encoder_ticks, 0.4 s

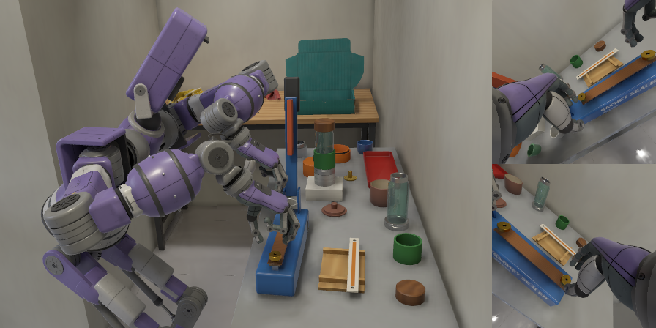R joints 125 70 -73 113 80 -72 27, 542 -261 136, 2 0 -100, 96 29 2, 40, tips 15 19 124, 24 74 126, 6 74 125, -10 40 66. L joints 150 9 -93 108 80 -97 106, 465 -63 147, -2 6 -100, -99 -16 1, 40, tips 15 -19 124, 24 -74 125, 6 -74 125, -10 -40 67. Torso joints 291. Base. Camera 828 -1175 682, -32 87 -37, 95 32 -6
3472,2842,1218,3328,2954,1231,2357,40,15,19,124,24,74,126,6,74,125,-10,40,66,3752,2150,984,3282,2954,950,3249,40,15,-19,124,24,-74,125,6,-74,125,-10,-40,67,291,0,0,2048

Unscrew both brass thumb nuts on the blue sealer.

3463,2833,1214,3308,2953,1234,2349,40,15,19,124,24,74,126,6,74,125,-10,40,67,3696,2187,966,3225,2865,1056,3118,40,15,-19,124,24,-74,126,6,-74,125,-10,-41,66,291,0,0,2048
